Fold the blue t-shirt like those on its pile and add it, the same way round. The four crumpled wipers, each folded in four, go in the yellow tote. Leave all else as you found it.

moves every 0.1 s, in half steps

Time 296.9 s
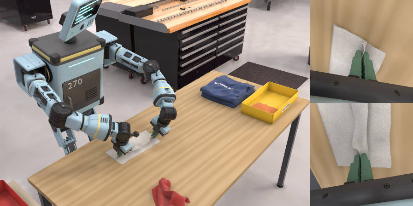C531 R446783585482593530570534437007e385702562 L491782625460588525566547441009e489700676

L500500500
hold
L500500500
hold
hold
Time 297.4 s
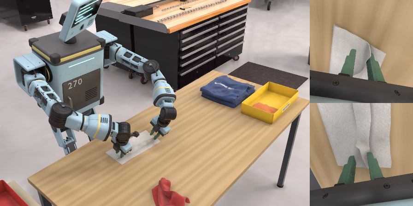C531 R446783585482593530570534437026e385702562 L491782626460588525566547441024e489700676

R507500495495498496500 L507500495495500496500
R515502486489498488500 L516502488492500491500
R524502479485500481500 L527502478488500487500
R532502472482500478500 L532504472483500483500
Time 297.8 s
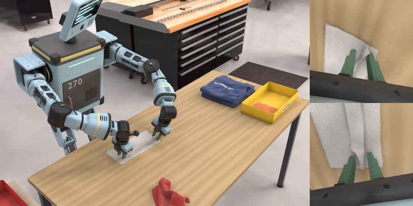C531 R450783582491597522573522435026e384701561 L495783622466592518569537438024e490699677

R538504469483500480500 L536504468483500480500
R538504469486500482500 L538504466483500480500
R535504469486500482500 L535504469483500480500
R531498474486500482500 L531498474480500477500e512478513
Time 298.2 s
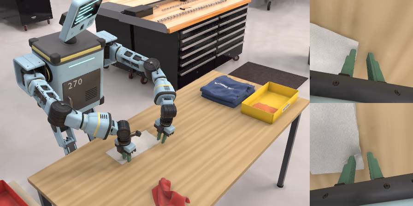C531 R457784575504599511575504434026e384700561 L503784615481598506573519434024e490698677

R518476486491500489500 L519474485480500480500e523456531
R504450495 L505450497483498483500
R497444500498494499500 L497444503488492487500
R496450502500486500500 L495450503492486491500
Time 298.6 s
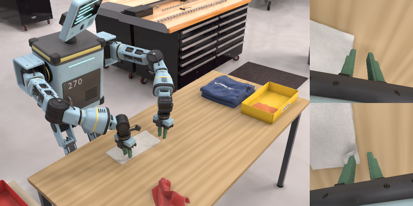C531 R458774574507599508577500436026e383694558 L504774614493600494577502436024e496687684

R492462501499476502500 L493462505500478494500
R489468498497468500500 L489470506503468497500
R483470495497464500500e489474488 L482474508503464500500
R476468494497464500500 L476470509503464500500e502468507
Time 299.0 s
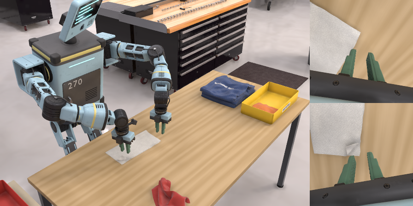C531 R455767574505600507590499456026e381689556 L501767616496600494589501455024e497681688

R470466492497464500500 L469468510503464500500e502464507
R465462491497464500500 L464464511503462500500e501464508
R461460490496464502500 L460464515503462500500e501466511
R458456490496464502500 L458460514503464500500e499462510
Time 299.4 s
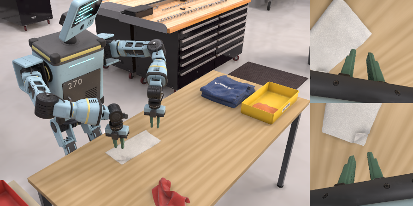C531 R448758572503600505598498481026e375683552 L493759618498600495598501482024e498673690

R454456489499464502500 L453460517503464500500e498462509
R450454488499464502500 L449458516503464500500e496462507
R448448486497462500500 L446452516503464500500e493458508
R444448485497462500500 L442454521504462501500e493458505
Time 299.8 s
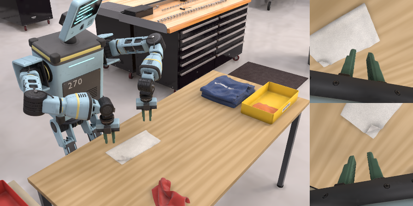C531 R437748570502600503600498509026e365677547 L481750622499600497600501508024e497665692

R442446487497464500500 L440452519504462501500e492458503
R441446485497464503500 L437452520503464500500e489456504
R439442484497464503500 L436448518503464500500
R439444484497466500500 L437450520503464500500
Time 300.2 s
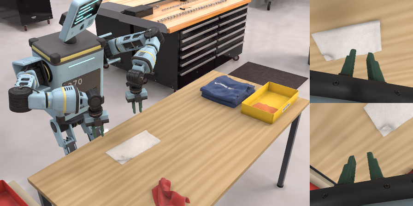C531 R423736567500600501593499536026e352670544 L468739627500600499594500535024e494655692

R451454489497472500500 L449460516503470500500
R465466491499480502500 L463470512502480501500
R483484495500490503500 L481484507502490501500
hold
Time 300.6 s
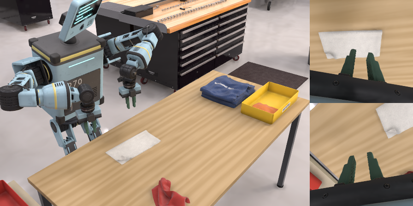C531 R417730565500600500588500547026e344667543 L461734629500600500588500547024e492650692

hold
R500500500500500500500
R502502501500500500482
R512514511503504500500
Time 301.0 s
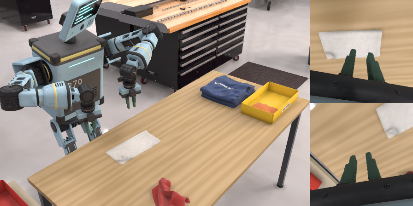C531 R417730565500600500588500547013e344667543 L461734629500600500588500547024e492650692

R524530521504508501500
R539548532504512501500
R551564542506516502500
R555570546509518502500e572530515
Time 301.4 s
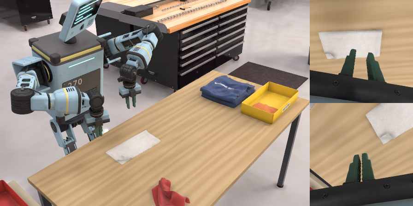C531 R427742573498600505592500538005e354672544 L461734629500600500588500547024e492650692

R556570549509518502500
R554570548509520502500
R554570545510522501500
R552574543511524502500
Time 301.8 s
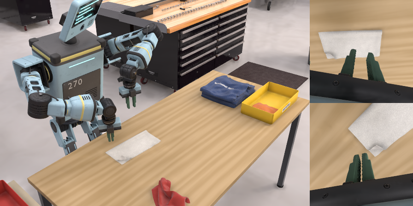C531 R439757582498599513597499523005e369681549 L461734629500600500588500547024e492650692

R548574542511526502500
R538570533511526502500
R525564520510522501500
R515558510506512500500
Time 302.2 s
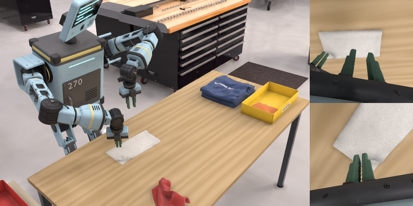C531 R446772588499598521600500506005e377692554 L461734629500600500588500547024e492650692

R509556505
R507556501
R506552500
R507538492
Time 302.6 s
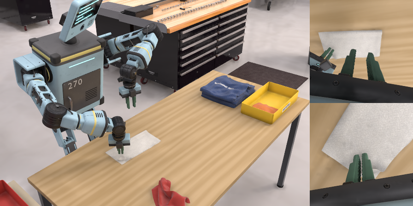C531 R448783589499598521600500506005e379699557 L461734629500600500588500547024e492650692

R507522483
R507510474
R502502470
R501500469
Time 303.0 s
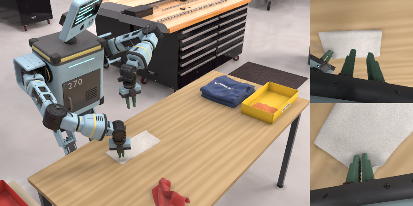C531 R448785583499598521600499506005e379701557 L461734629500600500588500547024e492650692

R502500467
R502502470
R502500470
R504500469
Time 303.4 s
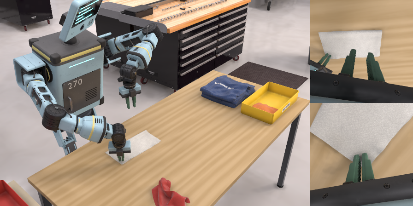C531 R449785576499598521600499506005e379702557 L461734629500600500588500547024e492650692

R504500469
R502502470
R504500469
R503492466
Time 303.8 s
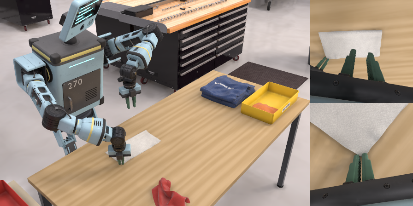C531 R449785570499598521600500506005e378702557 L461734629500600500588500547024e492650692

R503480466
R501462472e497472492
R497446479
R488436484496490499500
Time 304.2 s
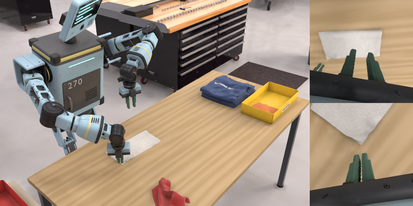C531 R449776564499598520600499507005e377697555 L461733629500600500588500547024e492650692

R477436487491480498500
R462428488487474497500
R451422489487474497500
R444418491489476498500
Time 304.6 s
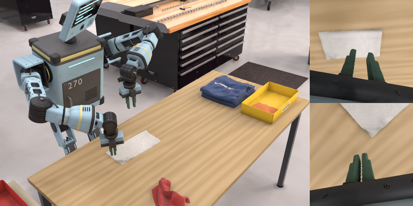C531 R440760562499599511597498525005e368686549 L461734629500600500588500547024e492650692

R444418494491478498500
R444418494491480498500
R443420495493482499500
R443420495493482499500e441450488
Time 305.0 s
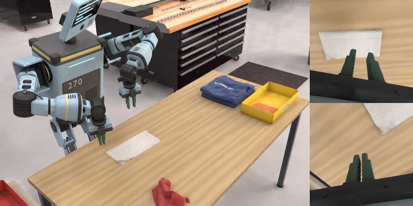C531 R428743561500600504592499539005e355676544 L461734629500600500588500547024e492650692

R443422495493484499500
R453436496494486500500
R467456498497490500500
R484476500
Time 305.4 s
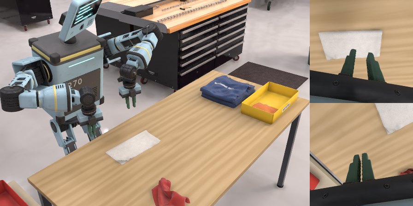C531 R419730560501600500588499547005e345668543 L461734629500600500588500547024e492650692

hold
R500500500
hold
L500502497500498500530
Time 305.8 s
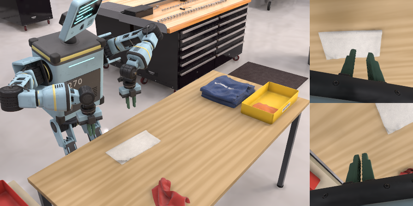C531 R419730560500600500588499547005e344668543 L461734629500600500588500547024e492650692

L500514484500494500500
L504532469500490500500
L504552450500486500500e491528447
L504566435500482500500e486538434
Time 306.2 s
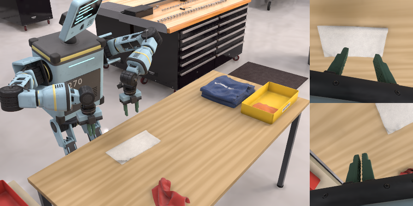C531 R419730560500600500588500547005e344668543 L462742621500600501584500554054e491653685

L504574432497476500500e483548432
L505576440497474500500e482552439
L502582459498478499500e485554450
L500582476498482499500e489552464
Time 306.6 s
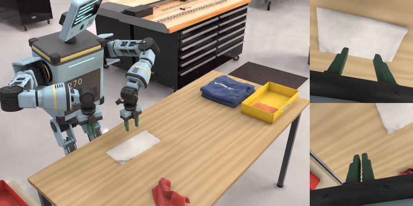C531 R419730560500600500588500547005e344668543 L463759610500600501573500568054e487665672

L501578490498488499500e494548476
L501570496e496542483
L500568500e496542486
L500562500499500502500e500550494
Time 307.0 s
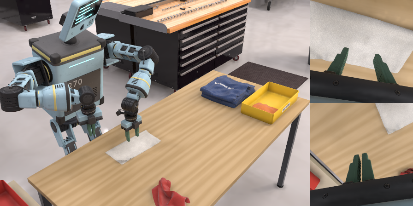C531 R419730560500600500588499547005e344668543 L463774609500600500571500571054e486675667

L500552500e503552503
L499538502e502540501
L500520500e500520500
hold
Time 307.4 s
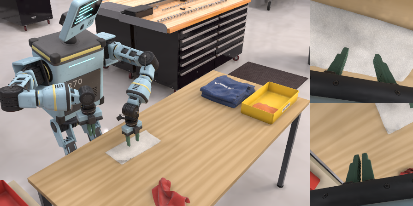C531 R419730560500600500588499547005e344668543 L463781609500600500571500571054e486683667

hold
hold
L500504500
L500510500
L500516500
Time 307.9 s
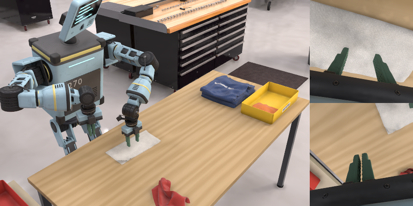C531 R419730560500600500588499547005e344668543 L463782609500600500571500571054e486684667

L500518500
L500520500
L500522500
L500518500
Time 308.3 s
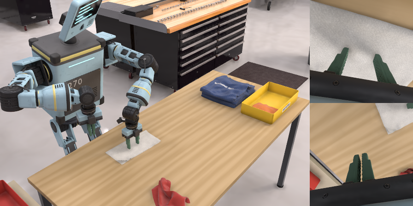C531 R419730560500600500588499547005e344668543 L463786609500600500571500571054e485687667

L500512500
hold
hold
L500504500501502498500
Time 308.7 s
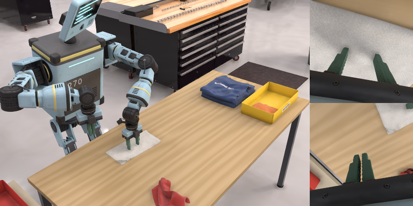C531 R419730560500600500588499547005e344668543 L463787609500600500571500571054e485688667

hold
L500504500500500500500
L499504502500500500497
hold
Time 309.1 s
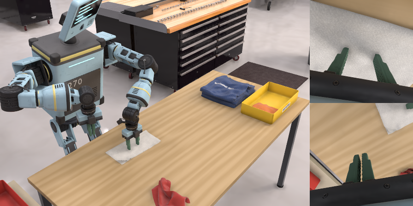C531 R419730560500600500588500547005e344668543 L463787609500600500571500570051e485688667

L500504500500500500497
hold
L502504501501500498497
hold
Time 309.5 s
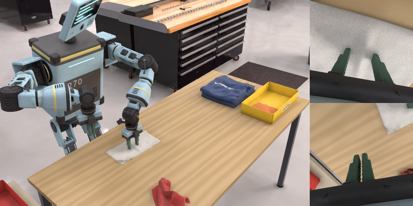C531 R419730560500600500588499547005e344668543 L463787609500600500571500570046e485688666

L500504503500500500497
hold
L500504503500500500497
hold
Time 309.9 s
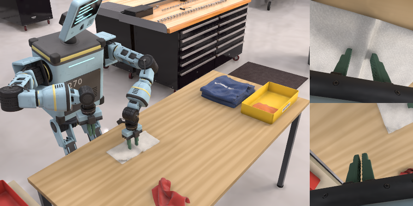C531 R419730560500600500588499547005e344668543 L463787609500600499571500570040e485688667

L500504500501500498497
hold
L502504501500500500497
hold
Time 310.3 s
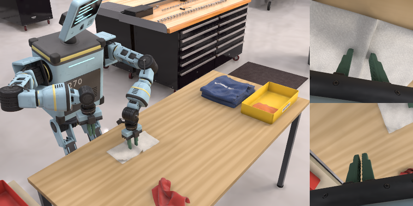C531 R419730560500600500588499547005e344668543 L463787609500600500571500570035e485688666

L500504503500500500497
hold
L500504500501500498497
hold
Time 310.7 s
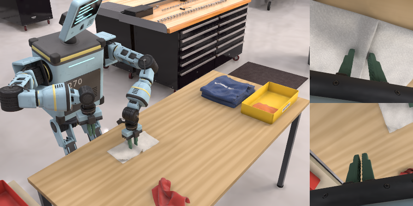C531 R419730560500600500588499547005e344668543 L463787609500600500571500570029e485688666

L500504503502500501497
hold
L502504501500500500497
hold
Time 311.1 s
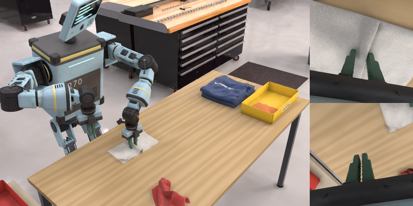C531 R419730560500600500588499547005e344668543 L463787609500600500571500570024e485688667

L500504500500500500497
hold
L500504503501500498497
hold
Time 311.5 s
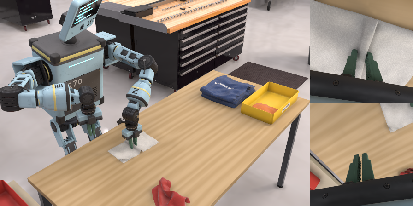C531 R419730560500600500588499547005e344668543 L463787609500600500571500570019e485688666

L499504502500500500497
hold
L502506501500500500497
hold
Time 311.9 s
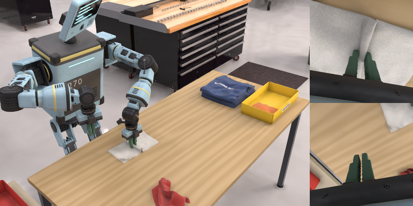C531 R419730560500600500588499547005e344668543 L463787609500600499571500570014e485688667

L500504503500500500497
hold
hold
hold
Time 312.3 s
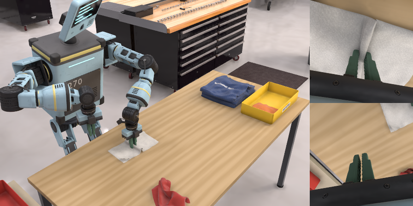C531 R419730560500600500588499547005e344668543 L463787609500600499571500570013e485688667

L500504500503500500493
L500504500503500500493
L500504500500500500494
L499504502500500500494
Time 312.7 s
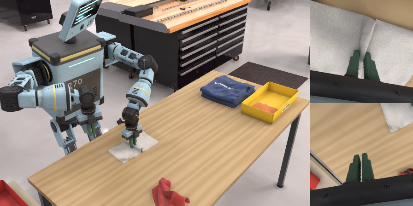C531 R419730560500600500588499547005e344668543 L463787609500600500571500570011e485688666

L500504503500500500494
hold
hold
L500498500
L500490500
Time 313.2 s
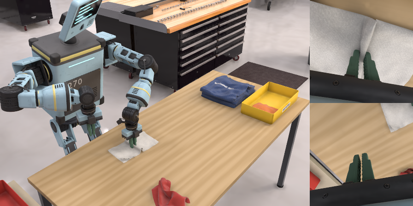C531 R419730560500600500588499547005e344668543 L463787609500600500571500570011e485688667

L502478501e502480501
L502470501e505474504
L500466500e506474505
L497468503e506478505
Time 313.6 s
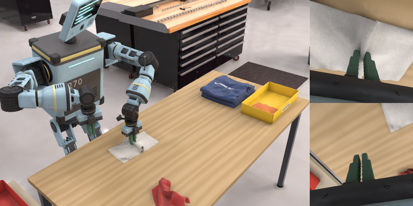C531 R419730560500600501588500547005e344668543 L463781609500600500571500570011e486683667

L500458500e506472508
L500452500e505470510
L502450501e505468510
L500446500e504466511
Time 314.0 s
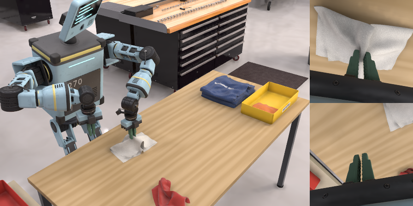C531 R419730560500600500588499547005e344668543 L463770609500600500571500570011e487676669

L500446500e504468511
L500444500e504466511
L500448500e504468511
L500446500e502468510
